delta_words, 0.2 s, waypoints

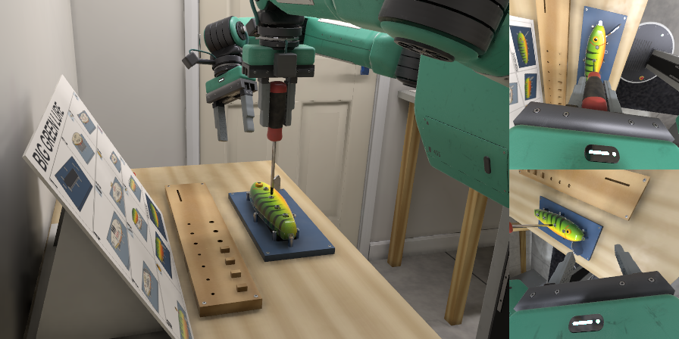R -31 276 991, 13 86 -49, -68 44 59, 70. L 42 205 824, 0 100 0, 96 0 27, 29. Base. Camera 387, 1 34 94, 100 -3 0

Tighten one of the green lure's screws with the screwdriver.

R away 1 L up 1 away 1 ccw 30 close 10 B500500500
